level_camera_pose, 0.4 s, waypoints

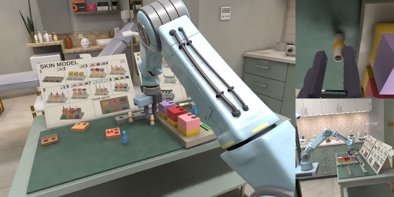R -1 349 771, 0 100 0, 81 1 58, 25. Camera 409, -2 34 94, 100 7 0
R500587443500600500581501558025

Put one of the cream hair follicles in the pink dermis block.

R500587443499600500581501558007
